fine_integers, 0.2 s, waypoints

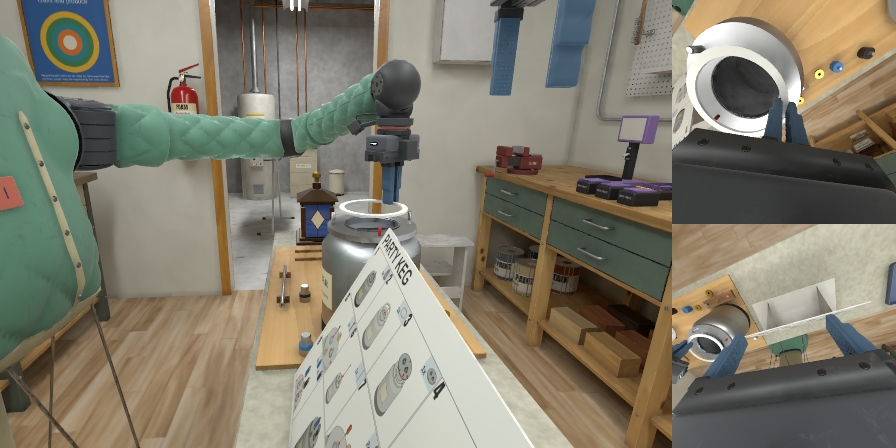R 766 -121 1223, 0 0 -100, 0 -100 0, 110. L 691 240 1035, 0 0 -100, 71 71 0, 7. Base. Camera 598 -499 1189, -2 96 -27, 100 2 1
76595,-12089,122335,31398,-8,-30,11000,69115,23956,103461,-12000,-29024,-35,659,0,0,0

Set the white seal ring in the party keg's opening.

76590,-12062,122340,31408,-8,-17,11000,69004,23983,102277,-11999,-29022,-30,4,11,-3,-1
